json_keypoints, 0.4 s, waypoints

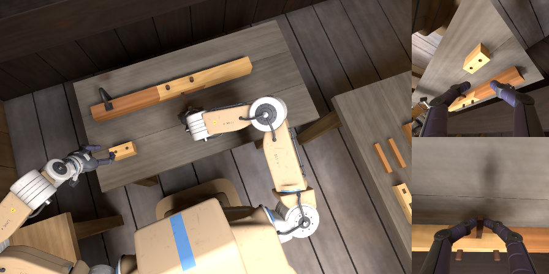R 503 -110 39, 52 2 -85, -1 100 2, 8, tips 0 -13 145, 0 12 146. L 425 215 160, 32 -36 -88, 71 70 -3, 36, tips 0 26 147, 0 -26 147. Base. Camera 158 -59 1116, 20 -7 -98, -33 -94 0
{"right": {"points": [441.0, -112.3, 141.3, 503.5, -123.8, 38.6, 503.2, -95.8, 39.1], "thumb": [0.0, -13.0, 145.1], "index": [0.0, 11.7, 145.8]}, "left": {"points": [387.2, 258.5, 265.2, 445.1, 234.6, 159.1, 405.5, 195.4, 161.0], "thumb": [0.0, 26.3, 146.5], "index": [0.0, -26.0, 146.7]}, "base": [0.0, 0.0, 0.000]}

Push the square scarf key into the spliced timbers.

{"right": {"points": [475.4, -111.8, 141.4, 538.1, -119.1, 38.9, 537.9, -99.1, 39.3], "thumb": [0.0, -0.1, 140.1], "index": [0.0, -7.3, 136.8]}, "left": {"points": [387.3, 258.4, 265.3, 445.1, 234.6, 159.1, 405.5, 195.4, 161.0], "thumb": [0.0, 26.9, 146.7], "index": [0.0, -25.9, 146.8]}, "base": [0.0, 0.1, 0.000]}
